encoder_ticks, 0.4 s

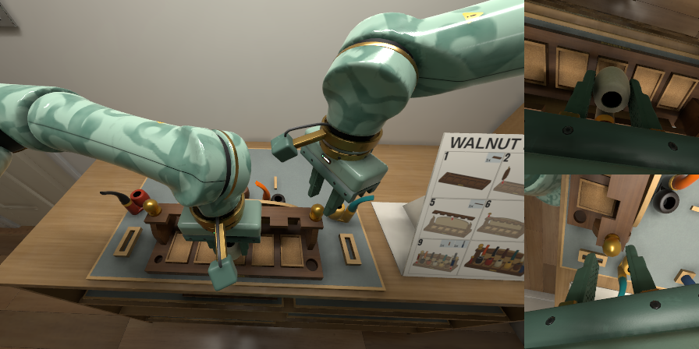R joints 142 29 -114 122 -87 83 120, 401 -97 174, 0 0 -100, 88 47 0, 34. L joints 110 25 -93 133 127 -103 -40, 338 65 103, -1 0 -100, 0 100 0, 39. Torso joints 221. Base. Camera 198 3 454, 68 2 -73, 3 -100 0
3660,2372,750,3440,1063,2996,3412,34,3300,2334,988,3556,3493,873,1588,39,221,0,0,2048

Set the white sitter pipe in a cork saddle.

3659,2373,750,3441,1062,2996,3412,33,3254,2333,962,3559,3423,882,1592,29,221,0,0,2048
